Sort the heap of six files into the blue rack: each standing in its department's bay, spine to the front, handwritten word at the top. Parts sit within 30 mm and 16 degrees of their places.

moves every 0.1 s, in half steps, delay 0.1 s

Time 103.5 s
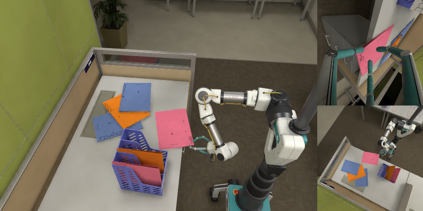C548 R543850473433556549455417533040t500474700i523513700m477513700e554747489

R501498498
hold
hold
hold
hold
R502498501
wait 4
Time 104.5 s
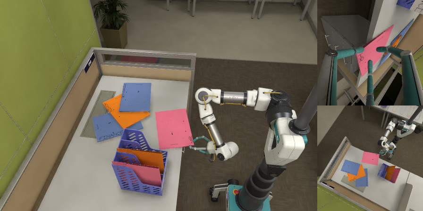C548 R543850473433556549455417533040t500474700i523513700m477513700e554747488

R496516507
R489536516500502500500
R484550525
R480552527500502500500
R475540528
R469524528
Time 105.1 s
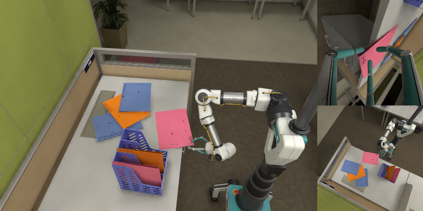C548 R540857476433556550455417533040t500474700i523513700m477513700e555750490

R467512528
R465506527
R466502525
R468500524
R477500516
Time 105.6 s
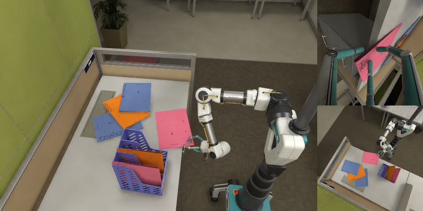C548 R534861482433556550455417533040t500474700i523513700m477513700e556749493

hold
hold
Rt500503500i498499500m503498500
Rt500505500i496497500m505497500
Rt500505500i496497500
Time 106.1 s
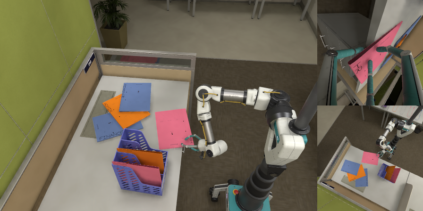C548 R531861484433556550455417533039t500475700i522513700m478513700e556747495

Rt500505500i496497500m505497500
Rt500505500i495498500m505497500
Rt500501500i495498500
Rt500499500i495498500m505497500
Ri496497500m505496500
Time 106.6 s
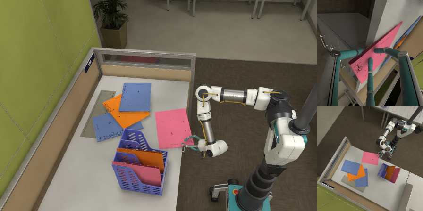C548 R530861484433556550455417533025t500481700i516509700m484510700e556747495

Ri496497500m505496500
Ri496497500m505496500
Ri495497500m506495499
Ri495496500m506495499
Ri495496500m506494499
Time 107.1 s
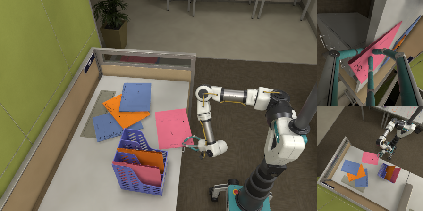C548 R530861484433556550455417533019t500479700i511507700m490508701e556747495

Ri494495499m505494499
Ri494494499m505494499
Rt500508498i491492496m508492496
Rt500519494i479485489m521484489
R503498497499500498500t500529489i468478480m532478480
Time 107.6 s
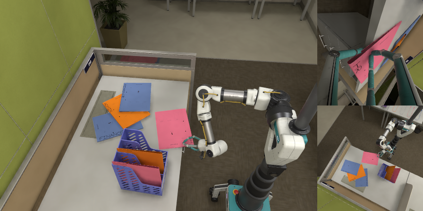C548 R530860484433555550456417533012t500479700i505506700m495507700e556747495

R502480499497500495500t500530488i466477479m534476479
R502460499496500493500m533477479
R499436502494500492500
R497418503494500492500m532477480
R487390509
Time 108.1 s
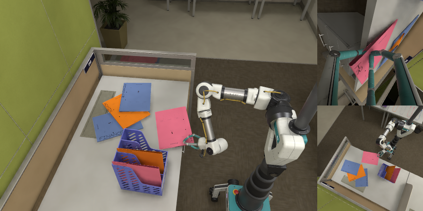C548 R530856484434556549455417533007t500483698i504505699m498506698e556743496

R482366513497502495500
R477346516e558374588
R476336518e573376594
R475332520t500524491e590394612
R474330519m527480483e595394594
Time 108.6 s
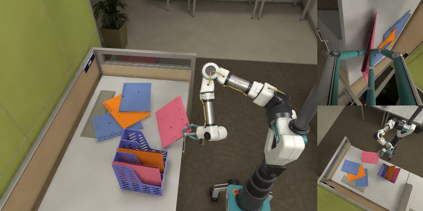C548 R527831487435559549453419535004t500486697i507501700m502503697e563719508

R472330519e600394579
R472330519e601392561
R472330517e605396554
R475332516499500502500t500522492m527480482e606410545
R474340511496502505500
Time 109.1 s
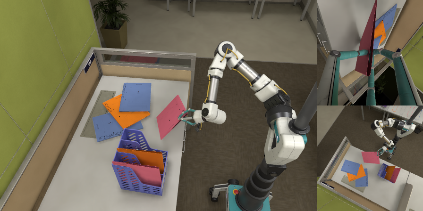C548 R520794492436559548452420536003t500487696i507501700m501504697e583698523

R472346504488506511500
R466348494479514521500
R462344487468520530500
R462340481460524536500e559474519
R461338476457524542500e552476515
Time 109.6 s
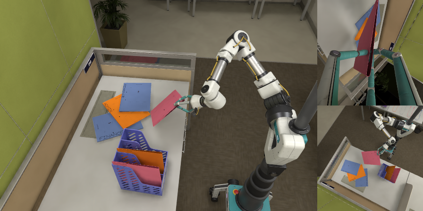C548 R514764492433558545465421549003t500487696i507501700m501504697e599686530

R462336474454526543500t500521493e543476508
R462336472454528543500m528480481e531478501
R465334471452530542500e523474492
R466334467450532542500e513472483
R469334464449534539500e506466473
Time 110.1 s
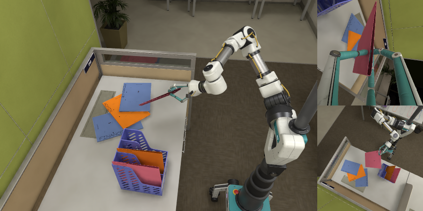C548 R505731487425552541498436577003t500487696i507501700m501504697e607681530

R470334460446536536500m527480482e497464462
R472336459441540531500e491462454
R476340455437540523500e485462446
R481356457437536515500
R486376461441530510500
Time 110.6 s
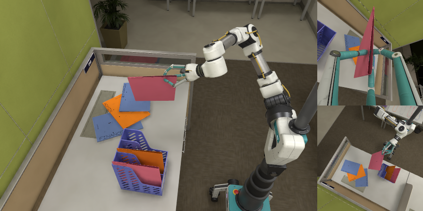C548 R499702481425552541528469591003t500487696i507501700m502504697e606673522

R492404471453524505500
R496428478464516502500
R500456485479510502500
R502476492489504501500
R504490495
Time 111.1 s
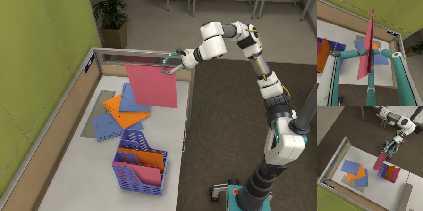C548 R497685475430562535543499590004t500487696i507501700m502504697e603669514

R503494497499500502500
hold
hold
hold
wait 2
R504496495
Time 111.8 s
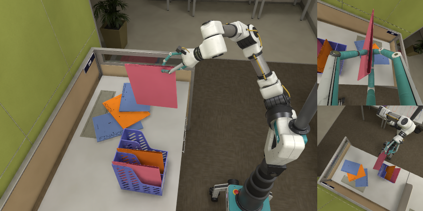C548 R498684475429562534544501590004t500487696i507501700m502503697e603669513

hold
hold
R505498491490498505500
R504500485480496511500
R502502463475496514500
R498502437478496512500m526480483
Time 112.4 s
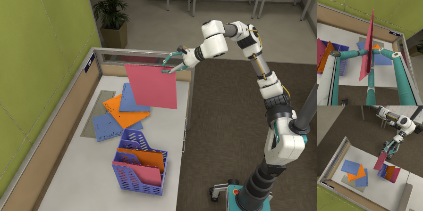C548 R498684473427562529543508590004t500487696i507501700m502503696e603669515

R487502400485498508500
R479500371493498504500e462478431
R475500355e455472406
R475500351e454474395
R477500352e455480389
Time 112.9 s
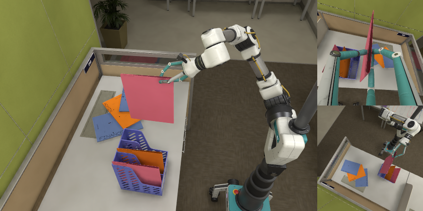C548 R494684455424561523541517590004t500487697i508501700m502503696e598667507

R476500353e456486385
R476500353e458490379
R476502353e461496376
R477506358
R480516369
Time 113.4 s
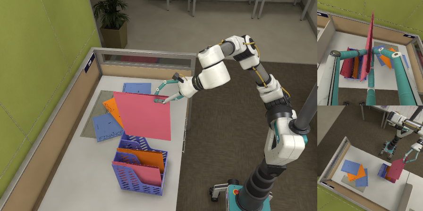C548 R489685424424561523541517590004t500487697i508501700m502503696e589664482

R484540397
R489568430
R492600462499498504500
R494622484
R493634494
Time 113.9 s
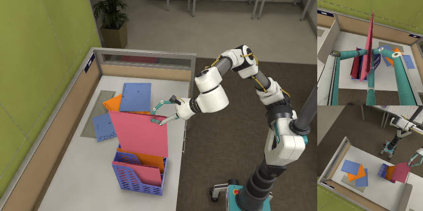C548 R485697407424560523541517590004t500487697i508501700m502503696e583667467

R490640497501500502500
R482640499501500502500
R475640499503500505500e463540500
R471638498e462542493
R471636498503500505500
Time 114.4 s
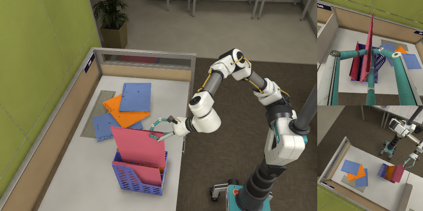C548 R481724407422558523540518590004t500487697i508501700m502503696e577673470

R480630498
R486622498
R494616498502500501500
R499612498
R501608498501500498500
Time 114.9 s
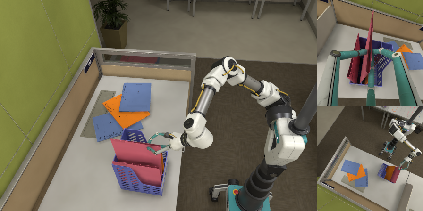C548 R477750408421557524540517590004t500487697i508501700m502503696e570682468

R501608496501500496500
R501604498500500494500
R501600498500500492500
R501586498498500491500
R499568498e481534492
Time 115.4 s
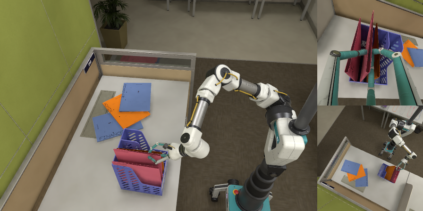C548 R477771408424560524541516590004t500487697i508501700m502503696e564691466

R498548493500500494500
R498534491
R498520491503500497500
R500510494
hold
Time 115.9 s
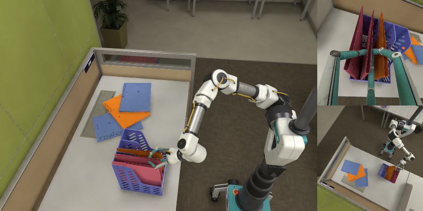C548 R476780407426562525541514590004t500487697i508501700m503503696e561696464

hold
Rt500516494i471487485m520485488
Rt500506499i490495496m507495497
Rt500499500i501500500m499500500
Rt500499500i501501500m499500500
Rt500498500i501501500m498500500
R501500498t500498500m498500500
Rt500494500i504504499m493503500
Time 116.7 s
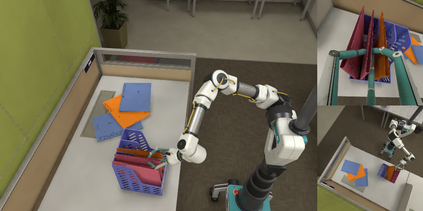C548 R476781407426562525541513590009t500484697i511502701m501505697e561697463

Rt500488502i509508499m484506502
Rt500490502i509508499m484506502
Rt500495502i505506500m488504502
Rm494501501
Rm497500501
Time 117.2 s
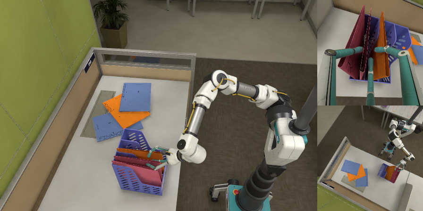C548 R476781407426562525541513590032t500472699i519509700m486510698e561697463

hold
R502498499502498501500t500501500m499500500
R502498499504496499500t500503500
R502498499507494498500t500504500
R505496497509494498500t500504500
R517486492t500503500
